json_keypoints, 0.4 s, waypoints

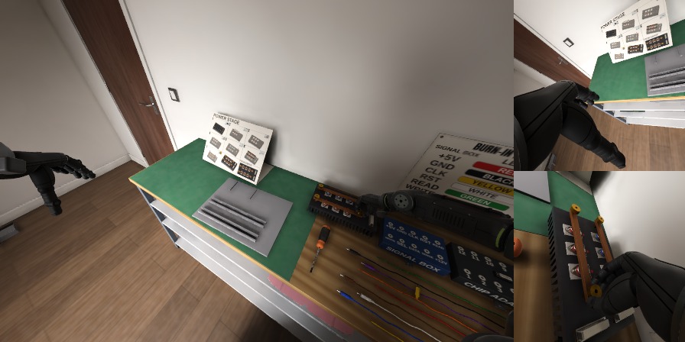R 499 -490 81, -2 -1 -100, 99 17 -2, 13, tips 12 26 104, 20 52 105, 5 51 105, -8 34 49, -18 34 44. L 425 331 404, 0 0 -100, -100 0 0, 81, tips 13 10 103, 18 -89 104, 3 -90 105, -11 -90 102, -24 -88 86. Base. Camera 137 -11 664, 75 -10 -65, -13 -99 0
{"right": {"points": [501.5, -488.6, 200.9, 483.3, -492.7, 81.3, 515.5, -487.3, 80.7], "thumb": [11.5, 26.3, 104.2], "index": [20.0, 52.3, 105.2], "middle": [4.9, 50.8, 105.2], "ring": [-8.2, 33.8, 49.1], "little": [-18.0, 33.8, 44.2]}, "left": {"points": [425.4, 331.3, 523.9, 374.8, 331.3, 404.1, 475.4, 331.3, 403.7], "thumb": [12.6, 10.4, 103.3], "index": [17.7, -89.0, 104.3], "middle": [3.3, -89.5, 105.3], "ring": [-10.5, -90.1, 102.1], "little": [-23.7, -87.9, 85.7]}, "base": [0.0, 0.0, 0.000]}

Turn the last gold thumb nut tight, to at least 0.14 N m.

{"right": {"points": [500.9, -488.1, 200.9, 492.3, -482.2, 81.0, 509.2, -492.9, 80.9], "thumb": [14.1, 37.3, 101.3], "index": [18.8, 44.6, 103.1], "middle": [4.6, 44.0, 102.7], "ring": [-8.2, 34.8, 47.8], "little": [-17.7, 34.0, 43.9]}, "left": {"points": [425.3, 330.2, 524.3, 374.8, 330.2, 404.4, 475.4, 330.2, 404.2]}}
